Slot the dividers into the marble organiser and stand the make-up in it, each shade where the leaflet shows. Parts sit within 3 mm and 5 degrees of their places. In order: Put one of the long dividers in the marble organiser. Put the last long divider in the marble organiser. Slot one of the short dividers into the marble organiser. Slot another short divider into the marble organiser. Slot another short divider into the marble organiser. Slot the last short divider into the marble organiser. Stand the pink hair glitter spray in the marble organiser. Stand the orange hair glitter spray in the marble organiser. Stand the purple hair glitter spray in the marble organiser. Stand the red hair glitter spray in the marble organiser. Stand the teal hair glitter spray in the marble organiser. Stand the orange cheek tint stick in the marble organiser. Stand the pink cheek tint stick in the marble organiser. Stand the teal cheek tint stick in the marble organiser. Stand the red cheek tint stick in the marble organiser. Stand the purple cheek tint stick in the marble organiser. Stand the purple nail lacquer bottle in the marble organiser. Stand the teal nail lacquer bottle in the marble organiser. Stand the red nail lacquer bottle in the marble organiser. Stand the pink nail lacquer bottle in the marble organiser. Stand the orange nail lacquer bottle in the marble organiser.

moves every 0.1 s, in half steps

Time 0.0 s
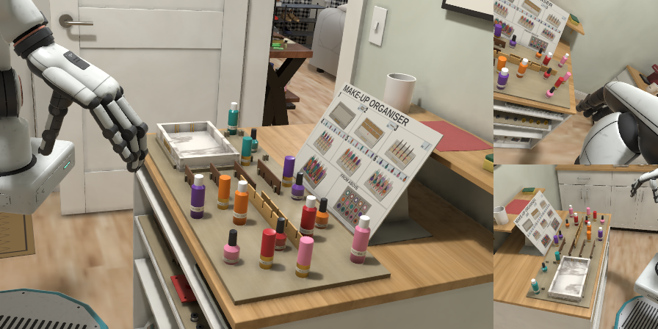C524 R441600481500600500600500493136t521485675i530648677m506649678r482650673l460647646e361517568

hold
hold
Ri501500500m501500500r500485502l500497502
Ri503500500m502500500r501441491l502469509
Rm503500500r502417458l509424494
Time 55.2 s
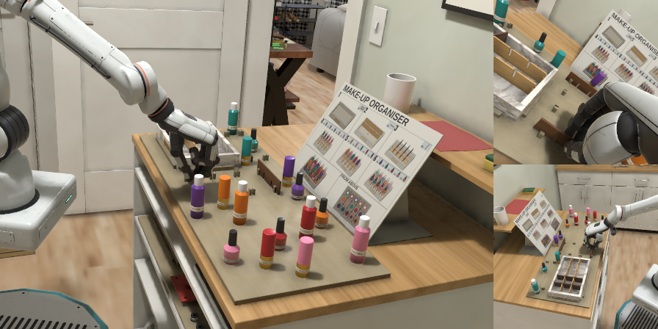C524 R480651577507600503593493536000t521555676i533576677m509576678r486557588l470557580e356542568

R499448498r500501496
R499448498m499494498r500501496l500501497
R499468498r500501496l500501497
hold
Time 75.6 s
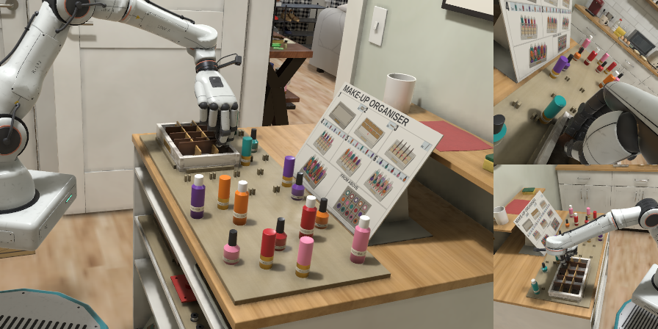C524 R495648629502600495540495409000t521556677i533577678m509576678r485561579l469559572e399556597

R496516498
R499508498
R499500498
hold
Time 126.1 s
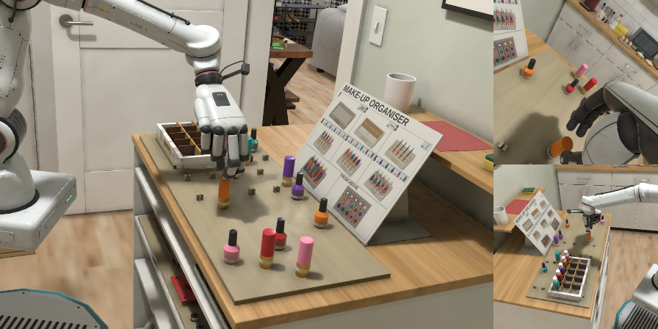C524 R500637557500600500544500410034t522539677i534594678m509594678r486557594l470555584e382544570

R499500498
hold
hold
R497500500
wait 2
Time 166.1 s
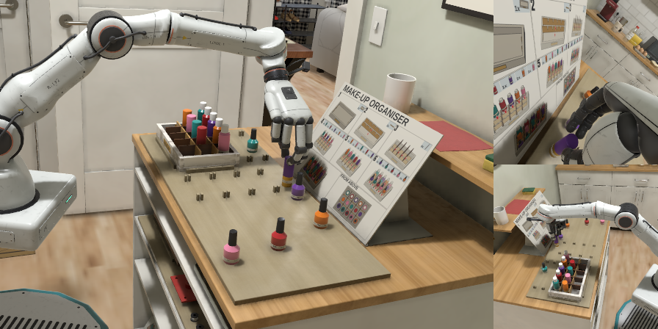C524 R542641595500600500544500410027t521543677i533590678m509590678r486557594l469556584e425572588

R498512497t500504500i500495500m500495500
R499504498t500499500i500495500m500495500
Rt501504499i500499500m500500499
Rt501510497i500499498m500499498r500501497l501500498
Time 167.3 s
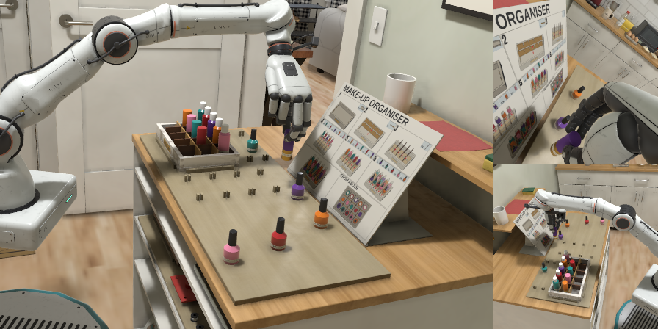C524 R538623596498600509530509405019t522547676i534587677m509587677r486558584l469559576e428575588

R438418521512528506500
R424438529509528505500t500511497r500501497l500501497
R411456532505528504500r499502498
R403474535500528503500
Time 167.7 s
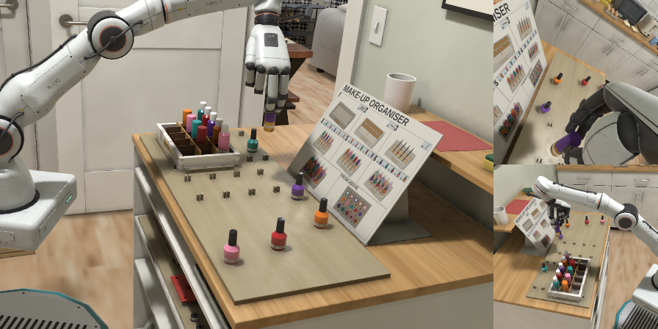C524 R523609603500599516509516402019t522547676i534587677m509587677r486559580l469560572e423570589

R400486538495528504500
R398496542491528505500
R396500543488528504500
R401506539487526505500
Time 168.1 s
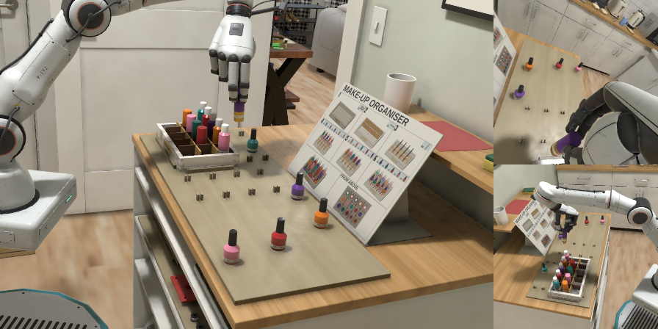C524 R502607612504599511487511401019t522547676i534587677m509587677r486560579l469560572e409559591

R407526537485526509500
R421550532485522509500
R448574521488518507500
R475584507492512506500
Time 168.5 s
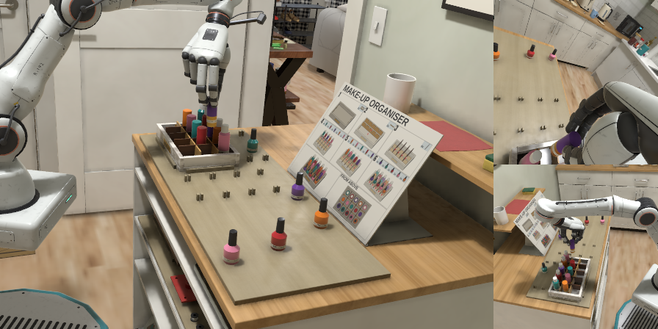C524 R487616618502600500471501404019t522547676i534587677m509587677r486560579l469560572e404557594

R492574499
R496552498500502503500
R496524498
R496506498
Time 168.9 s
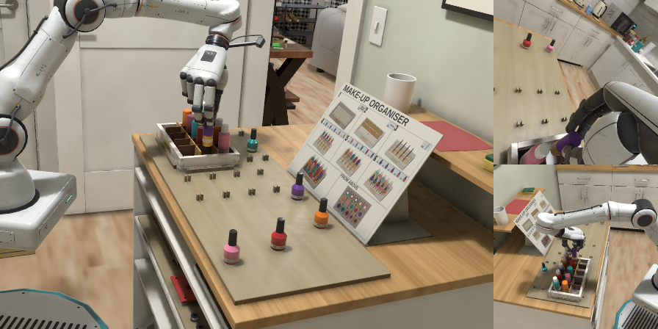C524 R486629618500600498468498405019t522547676i534587677m509587677r486560579l469560572e406559595

hold
hold
R499506498501500502500
R499518498502500503500
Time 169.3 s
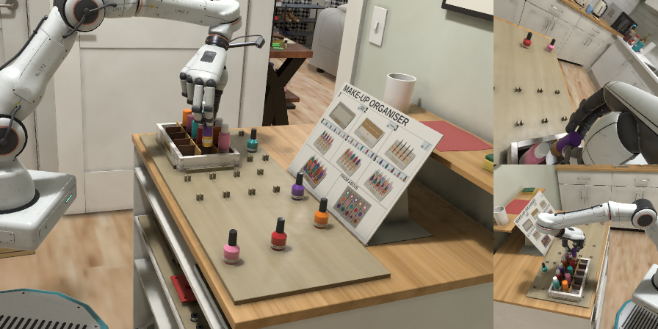C524 R485629619499600499468498405019t522547676i534587677m509587677r486560579l469560572e406559595

R498532497
R498538497
R499534498
R499526498
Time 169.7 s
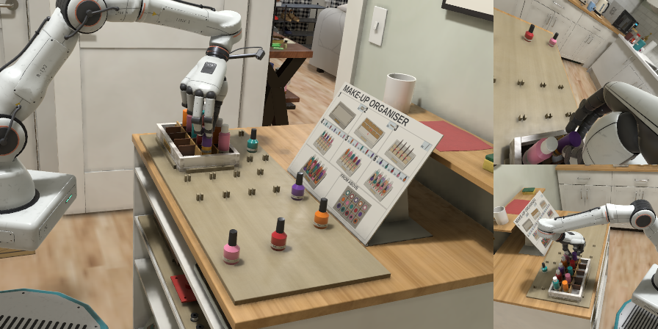C524 R485637618498600499468498405019t522547676i534587677m509587677r486560579l469560572e407560596

R496518498
R496512498
hold
hold
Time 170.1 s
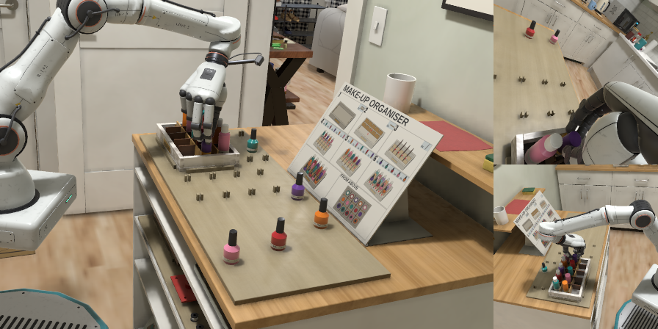C524 R485641618498600499468499405019t522547676i534587677m509587677r486560579l469560572e407560596

R499498498
hold
Rt500508498i499496499m500496498
Rt500503500i500499500m500499500
R499500498t500499500i500501500m500501500
Rt500499500i500501500m500501500
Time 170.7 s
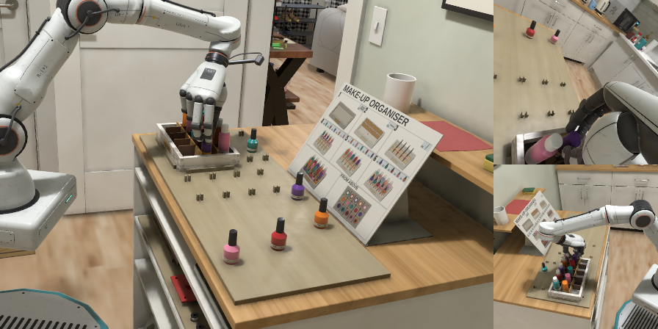C524 R485641618498600499468499405021t521546676i534588678m509588678r486560579l469560572e407560596

Rt500498500i500502500m500502500
R498498497t500498500i500502500m500502500
R498492497
R499468498m500502500r500499502l500499502
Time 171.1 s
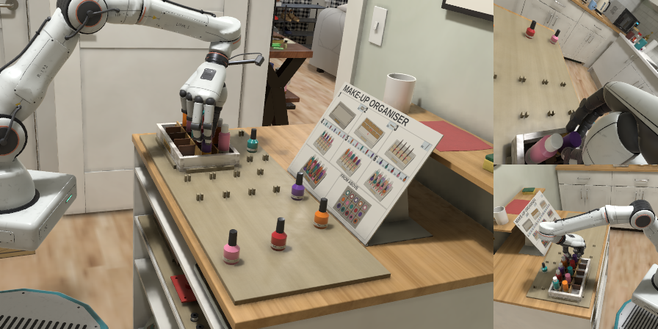C524 R485641618498600499468499405026t521543676i534590678m509590678r486560579l469560572e407560596

R500444497502498499500t500499500r501496504
R514424489502492499500t500498500i500501500r500498508l500498505
R530418477500486500500r500499506l501497508
R550428463500484500500r500500504l501499505
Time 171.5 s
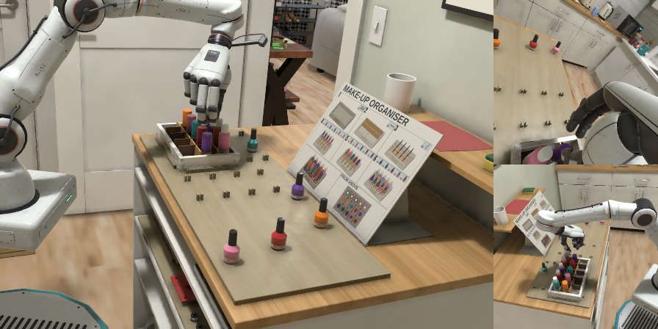C524 R488628617499600500472500404028t521542676i534591678m509592678r486557586l468558576e406559594

R566444451499482498500r500500503l500501504
R578462444499482498500r500500503l501500502
R583474440500480500500r500500503l501500502
R586486438499478498500r500500503
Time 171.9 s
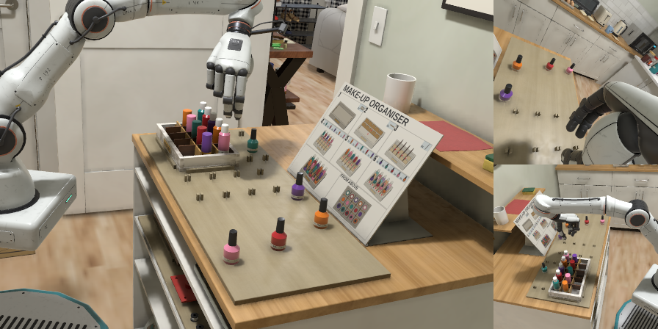C524 R505616605498600500487500401029t521541676i534591678m509592678r486557591l469557582e414563592

R586492438499478496500r500500503l500499502
R586498438501478494500l500499501
R584504439502480496500l500499501
R587512440500480497500l501499501
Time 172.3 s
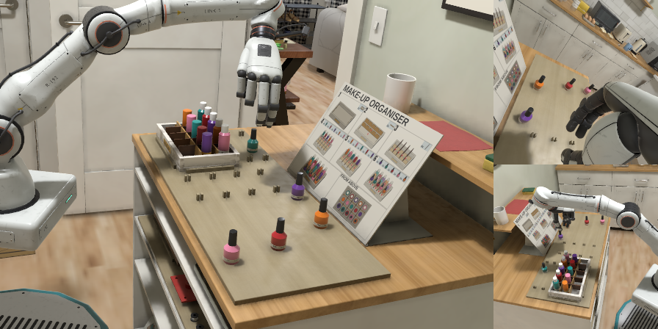C524 R524616592498600500503500400029t521541676i534591678m509592678r486557594l469556584e424571589

R586522441499478496500
R580538443501480494500
R572550449501482494500
R558566460501482494500
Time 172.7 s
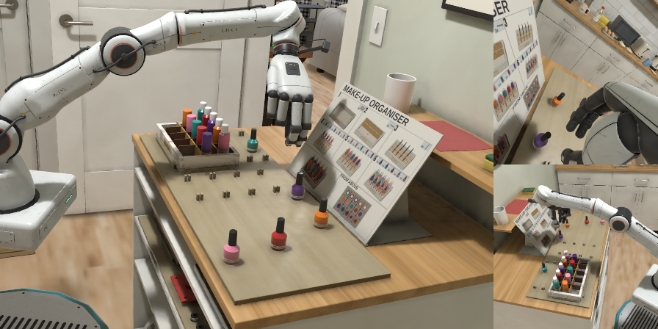C524 R541625581498600500518500402029t521541676i534591678m509592678r486557594l470555585e434581586

R539574475501484494500
R522564486501490494500
R509548495501494494500
R502524499499496496500
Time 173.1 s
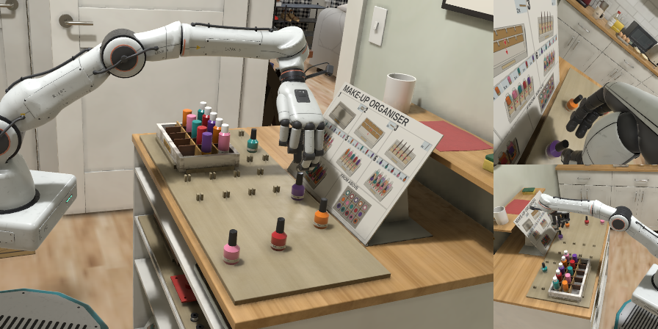C524 R547639577499600500527500404029t521541676i534591678m509592678r486557594l470555585e433580583

R499506498
hold
hold
R498516497502500499500t500502500i500499500m500498500
